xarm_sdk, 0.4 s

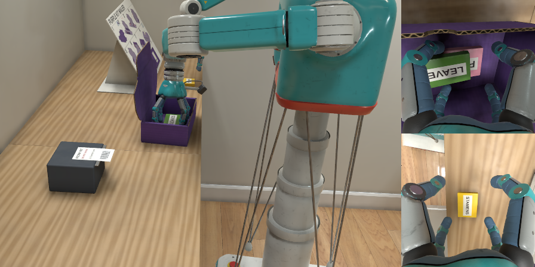R 419 -388 875, -6 25 -97, 81 -56 -19, 86, tips 0 -50 123, 50 0 123, 0 49 124, -49 0 123. L 415 22 837, -1 26 -97, -72 67 18, 89, tips 0 51 123, 51 0 124, 0 -51 123, -51 0 124. Base. Camera 209 1267 1433, 8 -89 -45, -99 -12 6
right.set_servo_cartesian([418.9, -388.2, 875.3, -168.7, -10.0, 53.5])
right.set_gripper_position(578)
right.move_thumb(0.0, -49.9, 123.3)
right.move_index(49.6, 0.0, 123.3)
right.move_middle(0.0, 49.3, 123.5)
right.move_ring(-49.3, 0.0, 123.5)
left.set_servo_cartesian([415.2, 21.5, 836.9, 169.2, 10.3, -134.9])
left.set_gripper_position(600)
left.move_thumb(0.0, 51.1, 123.4)
left.move_index(51.3, 0.0, 123.6)
left.move_middle(0.0, -51.3, 123.3)
left.move_ring(-50.5, 0.0, 123.5)
base.move(0.0, 0.0, 0.0)

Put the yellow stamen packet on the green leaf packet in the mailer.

right.set_servo_cartesian([418.7, -388.1, 875.2, -168.7, -10.0, 53.5])
right.set_gripper_position(579)
right.move_thumb(0.0, -49.5, 123.1)
right.move_index(49.6, 0.0, 122.9)
right.move_middle(0.0, 49.6, 123.5)
right.move_ring(-49.7, 0.0, 123.5)
left.set_servo_cartesian([414.8, 25.6, 838.0, 169.2, 10.3, -134.9])
left.set_gripper_position(620)
left.move_thumb(0.0, 52.7, 123.3)
left.move_index(53.5, 0.0, 123.6)
left.move_middle(0.0, -53.6, 123.5)
left.move_ring(-52.9, 0.0, 123.3)
